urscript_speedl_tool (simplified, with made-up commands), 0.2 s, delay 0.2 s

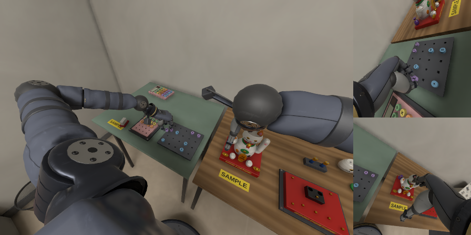R 195 331 258, 0 100 0, 67 0 74, 96, tips 15 -12 123, 21 106 124, 4 106 125, -13 107 122, -28 104 102. L -55 541 472, 3 100 1, -97 3 -25, 5, tips 15 -31 124, 16 -59 125, 7 -44 64, -10 -42 56, -22 -41 52. Base. Camera 601, 0 69 72, 100 0 0

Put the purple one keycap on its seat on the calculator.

right: speedl(in_tool([0.000, 0.000, 0.000, 0.00, 0.00, 0.00]), a=5)
right: rq_move(0)
right: set_thumb([0.000, 0.000, 0.000])
right: set_index([0.000, 0.000, 0.000])
right: set_middle([0.000, 0.000, 0.000])
right: set_ring([0.000, 0.000, 0.000])
right: set_little([0.000, 0.000, 0.000])
left: speedl(in_tool([-0.131, 0.194, -0.007, 0.00, 0.00, 0.00]), a=5)
left: rq_move(255)
left: set_thumb([0.000, 0.000, 0.000])
left: set_index([0.000, 0.000, 0.000])
left: set_middle([0.000, 0.000, 0.000])
left: set_ring([0.000, 0.000, 0.000])
left: set_little([0.000, 0.000, 0.000])
set_base([0.000, 0.000, 0.00])
